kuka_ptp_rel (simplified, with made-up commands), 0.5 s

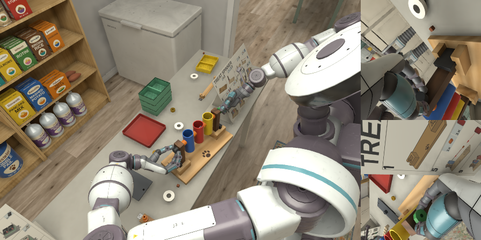R joints 68 94 -86 129 135 -19 76, 459 -258 984, 20 98 0, 34 -7 -94, 10, tips 16 37 153, 29 80 155, 9 54 89. L joints 102 49 -113 96 -22 78 -49, 528 76 982, -20 -98 0, 85 -18 49, 18, tips 21 -36 153, 33 -74 154, 9 -76 154. Torso joints 508. Base. Camera 138 541 1907, 38 -53 -76, -84 -53 -6

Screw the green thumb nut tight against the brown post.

R: GRIP(18.8)
R: SET_thumb({thumb_x -2.7, thumb_y -16.3, thumb_z 3.1})
R: SET_index({index_x -1.8, index_y 17.2, index_z 2.8})
L: GRIP(3.2)
